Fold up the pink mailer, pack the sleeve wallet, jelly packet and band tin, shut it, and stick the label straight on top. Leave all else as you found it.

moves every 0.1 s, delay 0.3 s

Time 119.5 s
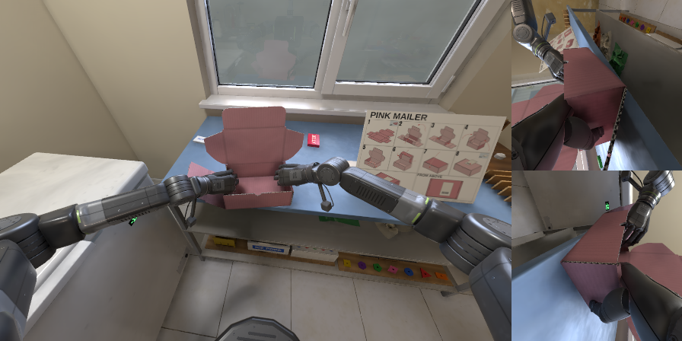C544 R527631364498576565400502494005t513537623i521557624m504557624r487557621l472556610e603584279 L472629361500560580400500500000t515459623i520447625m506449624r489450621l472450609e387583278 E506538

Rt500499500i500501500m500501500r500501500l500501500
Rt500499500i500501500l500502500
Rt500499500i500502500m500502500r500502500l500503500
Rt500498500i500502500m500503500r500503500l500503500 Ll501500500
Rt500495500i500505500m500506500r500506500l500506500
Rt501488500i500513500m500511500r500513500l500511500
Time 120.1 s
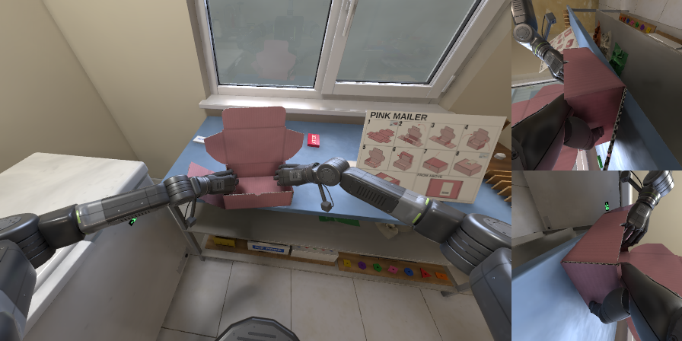C544 R527631364498575566400502494009t513534624i521558625m504558624r487558621l472557610e603584279 L472629361500560580400500500000t515459623i520447625m506449624r489450621l472450609e387583278 E506538

Ri500515500m500511501l499514500
Rt502492501i500514500r500508500l500510500
Ri500508500l500506499
Ri500501500m500501500
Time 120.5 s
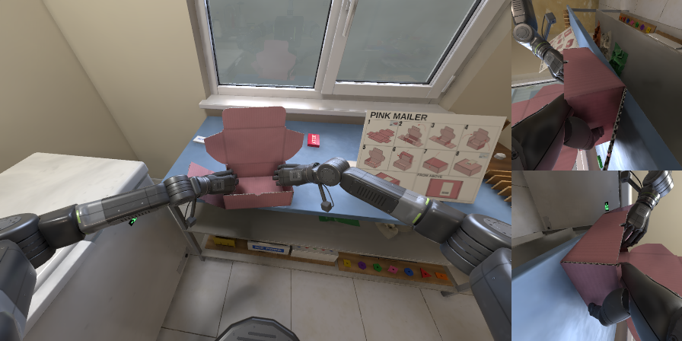C544 R527631364497575566400502494022t513529624i521566625m504565624r487565622l473565610e603584279 L472629361500560580400500500000t515459623i520447625m506449624r489450621l472450609e387583278 E506538

Ri500496500l500501500
Ri500494500
Rm501500500
Ri500496500
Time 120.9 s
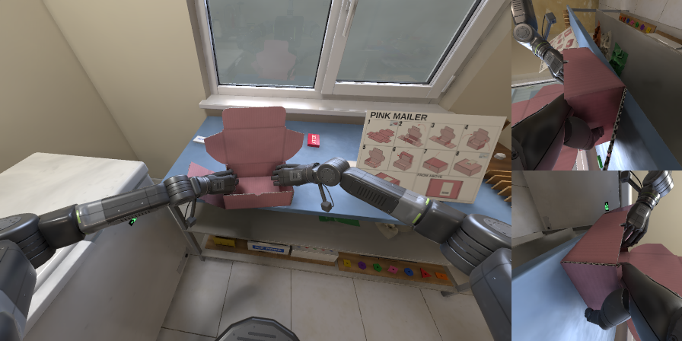C544 R527631364497575566400502494040t515521625i521579625m504573625r487573622l472575609e603584279 L472629361500560580400500500000t515459623i520447625m506449624r489450621l472450609e387583278 E506538

hold
R502504499502499501500i500497500
R504508498503498502500t500503499i500499500m499498500r500498500l500498500
R505508498503498501500t500506499i500501500m499495500r500495500l500496500
